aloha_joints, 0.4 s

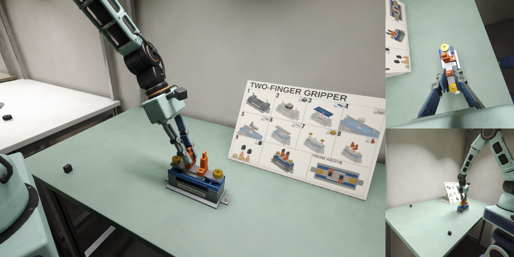R joints -55 33 -41 126 -15 28 102, 437 10 125, 17 -43 -88, -94 -35 -1, 19. Torso joints 429. Base. Camera 123 -346 460, 60 65 -47, 74 -67 1
[-0.967, 0.569, -0.718, 2.195, -0.261, 0.492, 1.778, 0.14, 0.429, 0.000, 0.000, 0.000]

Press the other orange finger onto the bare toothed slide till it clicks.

[-0.966, 0.551, -0.719, 2.195, -0.263, 0.509, 1.766, 0.07, 0.429, 0.000, 0.000, 0.000]
